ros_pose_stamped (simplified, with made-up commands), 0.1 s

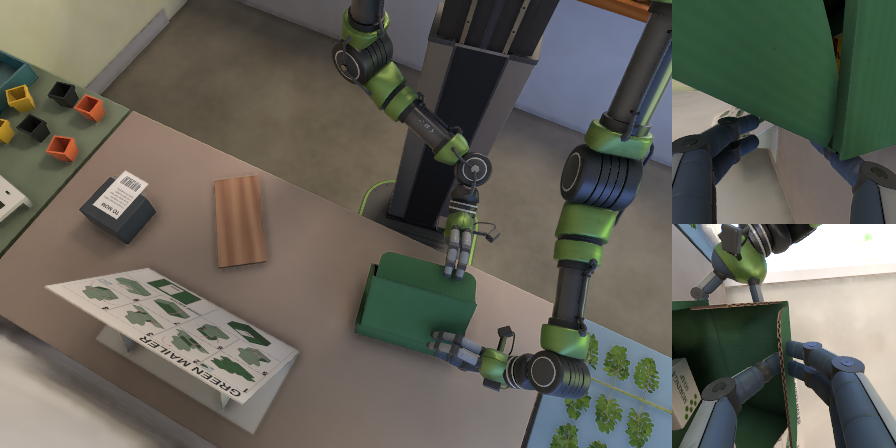R 440 57 1043, 99 4 16, -16 0 99, 0, tips 0 -5 143, 12 8 146, -12 8 146. L 570 75 959, -12 -92 -37, 8 36 -93, 50, tips 0 34 145, 12 -33 146, -12 -33 146. Base. Camera 820 -75 1936, -42 -13 -90, -30 95 1
right_pose: {position: {x: 0.4396, y: 0.0568, z: 1.0427}, orientation: {x: 0.449, y: 0.470, z: 0.548, w: 0.527}}
right_gripper: {position: 0.0000}
right_thumb: {thumb_x: 0.0000, thumb_y: -0.0055, thumb_z: 0.1431}
right_index: {index_x: 0.0115, index_y: 0.0084, index_z: 0.1457}
right_middle: {middle_x: -0.0115, middle_y: 0.0084, middle_z: 0.1459}
left_pose: {position: {x: 0.5703, y: 0.0751, z: 0.9587}, orientation: {x: -0.067, y: -0.825, z: 0.560, w: 0.026}}
left_gripper: {position: 0.0501}
left_thumb: {thumb_x: 0.0000, thumb_y: 0.0345, thumb_z: 0.1451}
left_index: {index_x: 0.0115, index_y: -0.0328, index_z: 0.1462}
left_middle: {middle_x: -0.0115, middle_y: -0.0327, middle_z: 0.1464}
base: {forward: 0.0000, left: 0.0000, turn_left: 0.000}

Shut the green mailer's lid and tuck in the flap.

right_pose: {position: {x: 0.4463, y: 0.0579, z: 1.0286}, orientation: {x: 0.437, y: 0.455, z: 0.560, w: 0.537}}
right_thumb: {thumb_x: 0.0000, thumb_y: 0.0209, thumb_z: 0.1249}
right_index: {index_x: 0.0115, index_y: -0.0160, index_z: 0.1330}
right_middle: {middle_x: -0.0115, middle_y: -0.0162, middle_z: 0.1331}
left_pose: {position: {x: 0.5678, y: 0.0752, z: 0.9569}, orientation: {x: -0.070, y: -0.825, z: 0.561, w: 0.021}}
left_gripper: {position: 0.0482}
left_thumb: {thumb_x: 0.0000, thumb_y: 0.0321, thumb_z: 0.1451}
left_index: {index_x: 0.0115, index_y: -0.0334, index_z: 0.1461}
left_middle: {middle_x: -0.0115, middle_y: -0.0327, middle_z: 0.1462}
